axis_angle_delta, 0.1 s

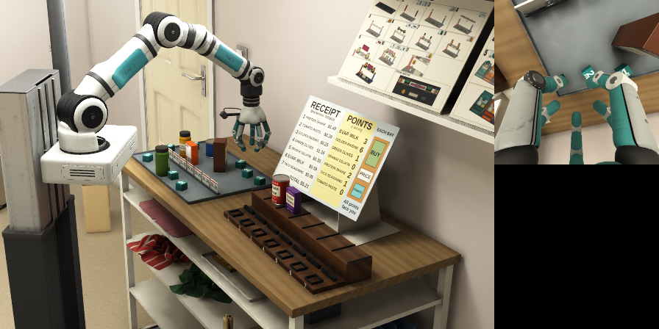R 507 465 138, 0 -1 -100, 58 81 -1, 59, tips 0 -37 146, 35 -11 146, 22 30 146, -22 30 147, -35 -11 146. Base. Camera 746 -1948 1003, -10 93 -36, 99 10 0

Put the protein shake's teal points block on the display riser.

position: -0.9 2.2 -3.9; rotation: 0.05 0.01 1.00 8.0; gripper: 5.9; thumb: 0.0 0.0 0.0; index: -0.1 0.0 0.0; middle: 0.0 0.0 0.0; ring: 0.0 0.0 0.0; little: 0.0 0.0 0.0
base: 0.0 0.0 0.0
